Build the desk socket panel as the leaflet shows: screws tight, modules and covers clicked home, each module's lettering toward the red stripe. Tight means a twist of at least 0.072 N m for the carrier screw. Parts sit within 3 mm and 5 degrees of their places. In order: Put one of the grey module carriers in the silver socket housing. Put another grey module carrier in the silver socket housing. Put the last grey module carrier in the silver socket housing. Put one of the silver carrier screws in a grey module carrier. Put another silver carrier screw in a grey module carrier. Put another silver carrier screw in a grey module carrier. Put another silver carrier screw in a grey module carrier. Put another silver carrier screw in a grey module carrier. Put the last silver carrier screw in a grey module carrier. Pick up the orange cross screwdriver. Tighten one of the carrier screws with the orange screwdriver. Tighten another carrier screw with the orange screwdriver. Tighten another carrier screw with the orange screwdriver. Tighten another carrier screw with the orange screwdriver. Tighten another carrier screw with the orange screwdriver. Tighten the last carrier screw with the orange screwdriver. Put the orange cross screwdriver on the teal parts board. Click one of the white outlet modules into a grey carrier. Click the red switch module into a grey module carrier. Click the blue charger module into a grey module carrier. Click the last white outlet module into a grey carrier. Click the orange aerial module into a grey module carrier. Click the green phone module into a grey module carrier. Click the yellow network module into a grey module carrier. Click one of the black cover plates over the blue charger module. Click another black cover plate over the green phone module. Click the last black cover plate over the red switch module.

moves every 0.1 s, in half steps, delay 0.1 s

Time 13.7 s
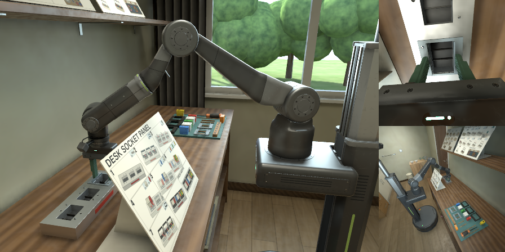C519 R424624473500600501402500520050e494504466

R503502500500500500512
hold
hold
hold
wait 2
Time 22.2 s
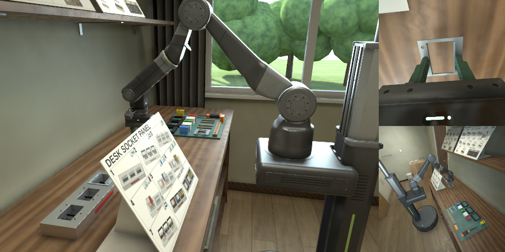C519 R449613521500600501402500520050e507486496

R443498375
R444500374
R447502374
R449502373
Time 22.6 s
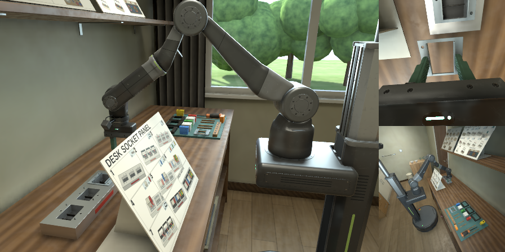C519 R435613493500600501402500520050e502490480

R451502374
R453502372
R456504373
R464514389
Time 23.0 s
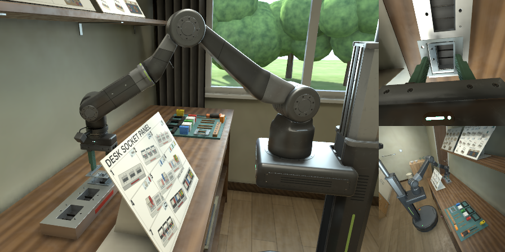C519 R424614464500600501402500520050e499498464

R472526421
R484524457
R495510484
hold
